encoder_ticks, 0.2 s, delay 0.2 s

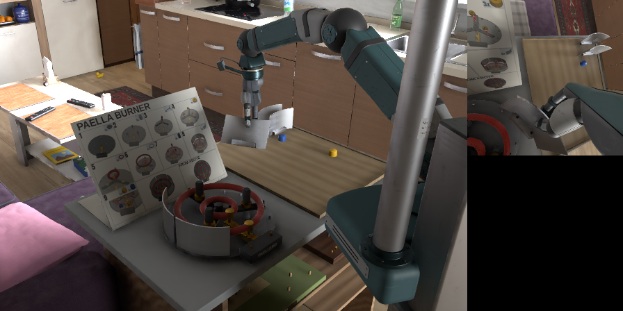R joints -20 50 61 77 45, 593 233 198, -65 22 -73, 63 -37 -68, 0, tips 16 39 124, 21 53 125, 4 52 125. Torso joints 653. Base. Camera -613 593 751, 86 -22 -46, -25 -97 1
1818,2621,2747,2922,2564,0,16,39,124,21,53,125,4,52,125,653,0,0,2048

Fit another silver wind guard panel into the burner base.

1775,2678,2753,2904,2691,0,17,52,119,20,44,122,4,48,123,653,0,0,2048
